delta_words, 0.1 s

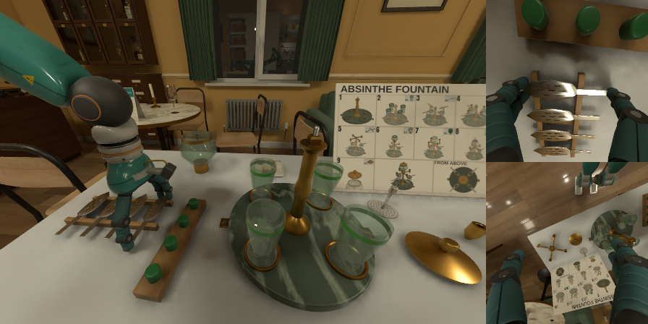R 343 -159 17, 0 100 0, -91 0 42, 126, tips 0 -75 146, 12 74 147, -12 74 147. L -207 279 253, 0 100 0, -9 0 -100, 118, tips 0 70 145, 12 -65 146, -12 -66 146. Base. Head 25 30. Camera 301, 0 50 87, 100 0 0

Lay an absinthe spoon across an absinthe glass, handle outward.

R right 0 L right 0 close 17t500490503i500508502m500507502 B500500500
